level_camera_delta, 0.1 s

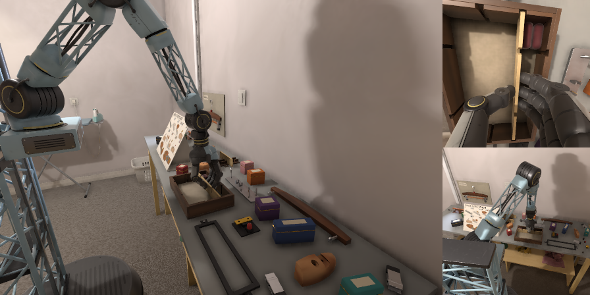R -66 414 813, 9 100 4, 89 -10 44, 0, tips 0 -12 174, 30 11 177, 0 11 177, -30 11 177. Camera 463, 0 30 95, 100 2 0

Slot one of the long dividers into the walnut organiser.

R500500500500500500501t500499500i500501500m500501500r500501500
